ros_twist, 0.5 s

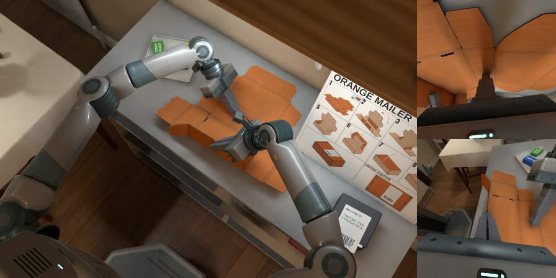R 590 1 91, -23 64 -74, 96 3 -27, 3. L 739 21 21, -18 -65 -73, 97 2 -26, 0. Base. Camera 264 -349 1263, 26 30 -92, 60 -80 -9

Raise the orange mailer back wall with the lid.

right_twist: {linear: {x: 0.108, y: 0.003, z: 0.083}, angular: {x: -0.01, y: 0.58, z: 0.01}}
right_gripper: {position: 0.000}
left_twist: {linear: {x: 0.001, y: 0.000, z: -0.001}, angular: {x: 0.00, y: 0.00, z: 0.00}}
left_gripper: {position: 0.000}
cmd_vel: {linear: {x: 0.000, y: 0.000}, angular: {z: 0.000}}
